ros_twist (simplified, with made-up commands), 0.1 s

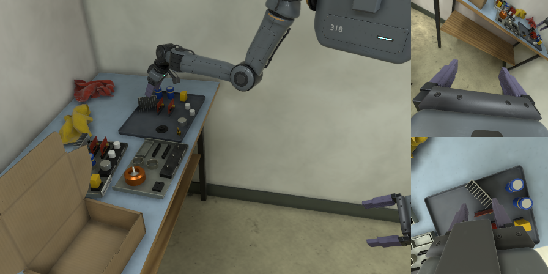R 171 -804 111, 12 -42 -90, -97 -26 0, 57. L 381 209 155, 29 -80 -52, -83 -48 29, 94. Base. Camera 1125 301 921, -61 -52 -60, -63 78 -4

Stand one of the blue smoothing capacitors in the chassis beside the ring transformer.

right_twist: {linear: {x: -0.186, y: -0.142, z: -0.013}, angular: {x: 0.00, y: 0.03, z: -0.43}}
right_gripper: {position: 0.057}
left_twist: {linear: {x: 0.000, y: 0.000, z: 0.000}, angular: {x: 0.00, y: 0.00, z: 0.00}}
left_gripper: {position: 0.094}
cmd_vel: {linear: {x: 0.000, y: 0.000}, angular: {z: 0.00}}
